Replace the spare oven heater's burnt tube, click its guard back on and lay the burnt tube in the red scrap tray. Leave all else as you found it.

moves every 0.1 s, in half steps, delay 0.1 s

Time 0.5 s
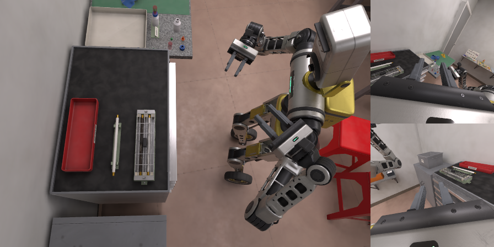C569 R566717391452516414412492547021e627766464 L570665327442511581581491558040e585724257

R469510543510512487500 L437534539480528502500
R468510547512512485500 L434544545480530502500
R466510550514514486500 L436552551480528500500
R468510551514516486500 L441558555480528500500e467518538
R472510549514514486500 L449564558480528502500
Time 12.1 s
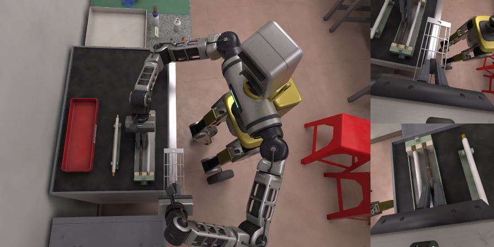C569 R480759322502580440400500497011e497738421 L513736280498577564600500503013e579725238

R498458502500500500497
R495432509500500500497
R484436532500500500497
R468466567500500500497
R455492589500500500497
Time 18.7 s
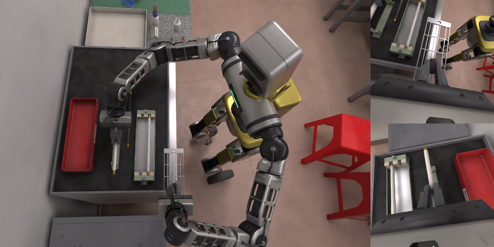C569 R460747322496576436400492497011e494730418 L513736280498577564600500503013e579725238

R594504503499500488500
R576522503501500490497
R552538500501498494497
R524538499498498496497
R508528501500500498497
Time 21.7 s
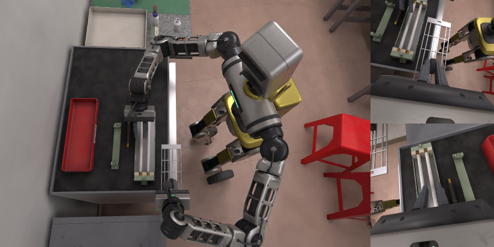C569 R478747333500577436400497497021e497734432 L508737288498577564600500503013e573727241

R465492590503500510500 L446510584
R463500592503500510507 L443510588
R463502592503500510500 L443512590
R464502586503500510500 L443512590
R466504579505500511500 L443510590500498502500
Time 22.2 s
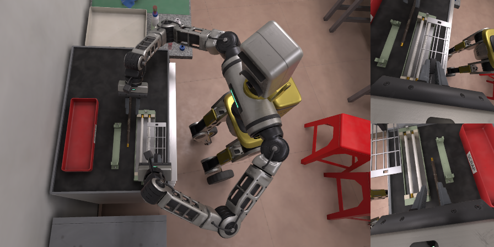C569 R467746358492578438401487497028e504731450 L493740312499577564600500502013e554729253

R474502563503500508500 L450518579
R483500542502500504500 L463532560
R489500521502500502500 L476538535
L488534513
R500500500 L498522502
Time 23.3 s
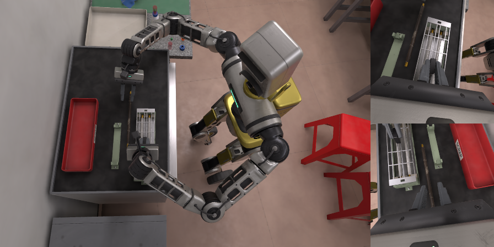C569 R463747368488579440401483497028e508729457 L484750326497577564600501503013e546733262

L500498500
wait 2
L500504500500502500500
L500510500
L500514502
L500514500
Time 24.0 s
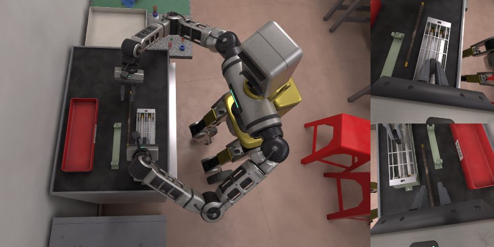C569 R463747368488579440401483497028e508729457 L484751326498577564600501502013e546733262

L500514500
L500512500
L500506500
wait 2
L500514502
L500524504
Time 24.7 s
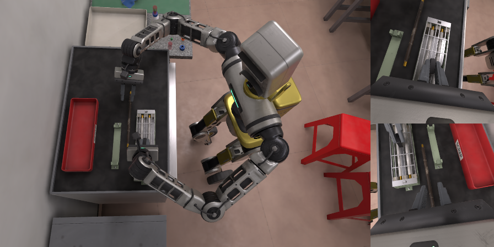C569 R463747368488579440401483497028e508729457 L483753326498577564600501502013e547734262

L499534506
L501540506
L501542506
R496502502500500500500
hold
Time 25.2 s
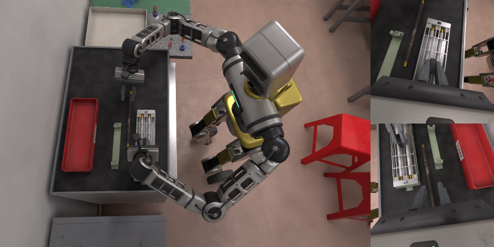C569 R463746368488579440402483497028e508729457 L483754327497576565600502503013e547735262

R496502500
L501540506
L500528504
L500514502
L500502500
L500494498
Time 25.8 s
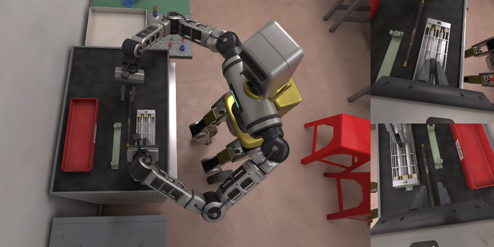C569 R463747368488579440402483497028e508729457 L483754327498576565600501502013e547735262

L500492498
hold
hold
R504518482499500492500 L500492498498500500537
R506538464500500482500
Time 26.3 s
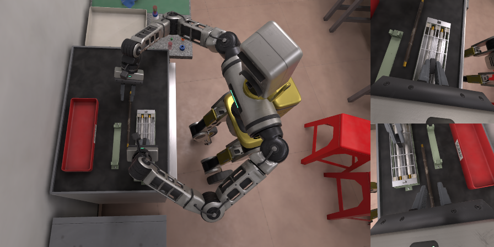C569 R463747368489579439401484497028e508729457 L483754327498576565600500502013e547735262

R506550450500500480500 L500494498
R505554444500500482500
R504550450502500486500
R503540462501500494500 L500500498
R501524476 L501490492
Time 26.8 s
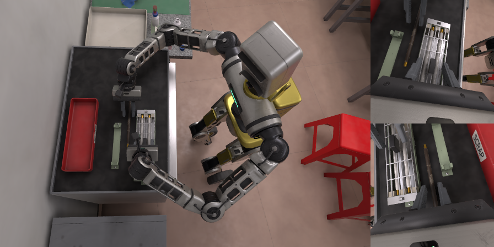C569 R464761354502580440400500497028e503736444 L483752326498577564600500502050e546734262

R501514488500500500481 L502478482
L504458464
L508440447
R500500500500500500496 L516432435
L522430430
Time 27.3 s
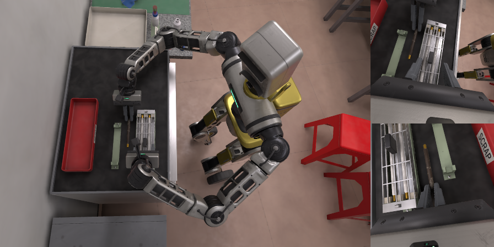C569 R465763352502580440400500497011e503737443 L485742317498577564600500502050e547729259

L526432433
L527440441
L519456458
L511474473
L505490489
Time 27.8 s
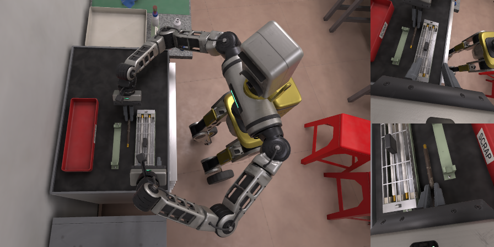C569 R465763352502580440400500497011e503737443 L491726301498577564600500502050e552721251

L500498496
L500500500
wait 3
L500502502
hold
hold
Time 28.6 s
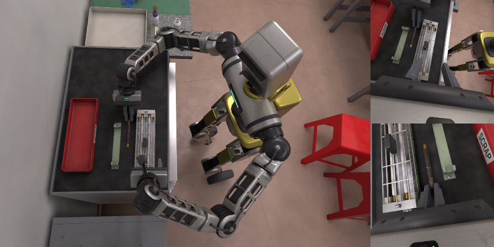C569 R465763352502580440400500497011e503737443 L492725300498577564600500502050e553720251

L500502500
hold
hold
R500488500
R500472500
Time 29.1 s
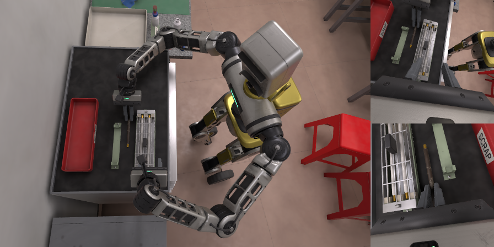C569 R465763352502580440400500497011e503737443 L492726301498577564600500502050e553720251

R496446500
R488432497500502500500
R457444485500506504500
R425468471501508508500
R406486465501510510500 L498500500
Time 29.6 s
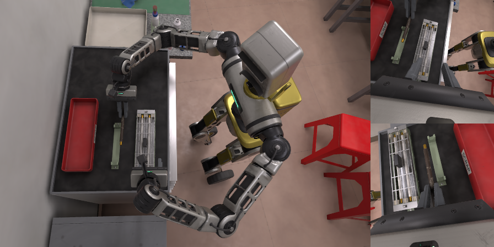C569 R458749350498580440400498500011e499732439 L492726301498577564600500502050e553720251

R400498464501512512500
R398502464501512512500
R398502464501510512500
R403502466500510514500
R413504469501510512500
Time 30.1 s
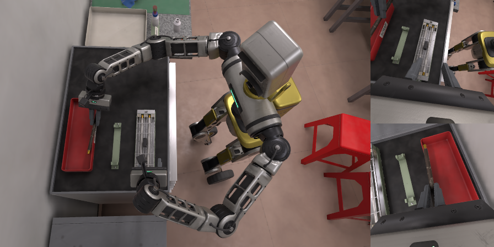C569 R431748339485579441401488509011e492724419 L492726301498577564600500502050e553720251

R436502478501508508500
R461500487501506506500
R482502496
R494502499
hold
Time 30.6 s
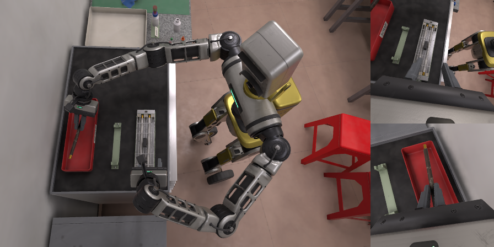C569 R419748335478579443402483514011e491717405 L492725301498577564600500502050e553720251

hold
R500514498
R498532498
R498542496
R498542496
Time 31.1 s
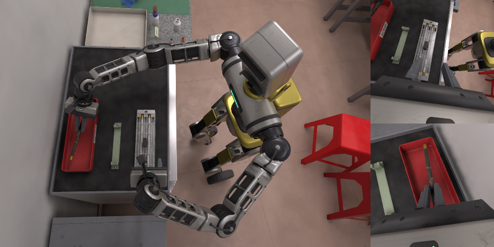C569 R418753335478579443402483514011e491719404 L492725301498577564600500502050e553720251

R500536498
R500528498
R498518498
R500508498500500500510
R500502500500500500507
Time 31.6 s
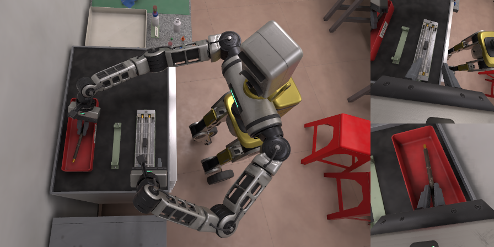C569 R418761334478579442402483514016e492722402 L492726301498577564600500502050e553720251

hold
hold
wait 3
R502490500
R504478498
R508458499
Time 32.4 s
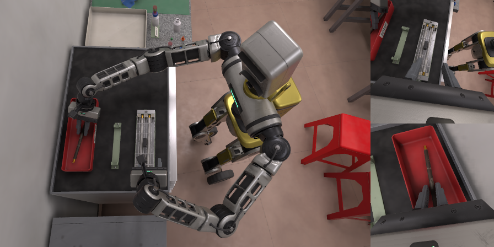C569 R418760334478579442402483514018e492722403 L492726301498577564600500502050e553720251

R514442502500500500527
R525432511
R540430521
R553438530
R560448537e506512569
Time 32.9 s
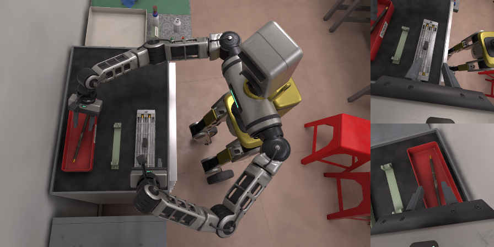C569 R426742337477579443403482514045e491719416 L492725301498577564600500502050e553720251

R558458537
R549464532
R536476522
R521486513
R509494505
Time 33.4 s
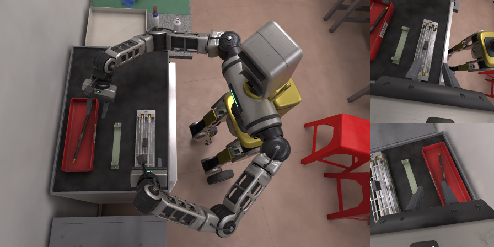C569 R439733345477579443403482514045e492720428 L492725301498577564600500502050e553720251

hold
hold
hold
hold
hold
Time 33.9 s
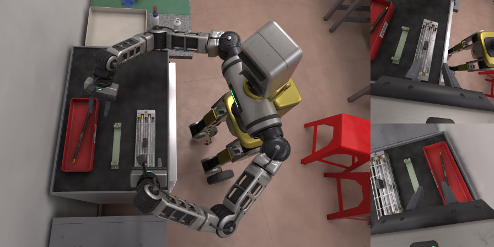C569 R439732346478579443402483514045e492720428 L492725301498577564600500502050e553720251

hold
hold
hold
hold
hold
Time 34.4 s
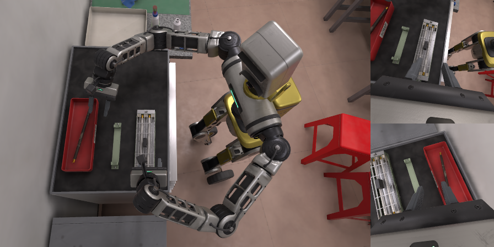C569 R439732346478579443402483514045e492720428 L492725301498577564600500502050e553720251

done
